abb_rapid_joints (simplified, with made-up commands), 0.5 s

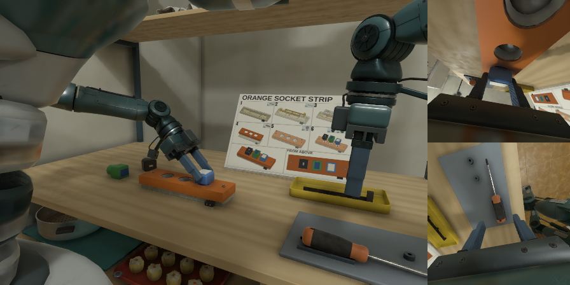R joints 61 94 -80 130 82 -72 -38, 291 -362 142, 1 6 -100, -97 24 0, 60. L joints 62 17 -83 66 109 -55 -71, 482 -54 66, -16 -69 -71, 97 -23 0, 45. Torso joints 454. Base. Camera -140 -244 281, 95 25 -20, 25 -97 1
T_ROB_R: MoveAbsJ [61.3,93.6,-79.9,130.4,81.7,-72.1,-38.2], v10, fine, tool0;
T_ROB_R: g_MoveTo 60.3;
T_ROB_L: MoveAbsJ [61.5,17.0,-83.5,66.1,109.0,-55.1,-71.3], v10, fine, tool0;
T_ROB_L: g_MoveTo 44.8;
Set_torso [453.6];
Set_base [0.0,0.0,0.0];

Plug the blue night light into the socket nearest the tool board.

T_ROB_R: MoveAbsJ [61.4,93.6,-79.9,130.4,81.8,-72.2,-38.2], v10, fine, tool0;
T_ROB_L: MoveAbsJ [61.3,17.1,-83.5,66.6,108.4,-54.8,-70.9], v10, fine, tool0;
T_ROB_L: g_MoveTo 65.8;
Set_base [-0.2,-0.1,0.0];
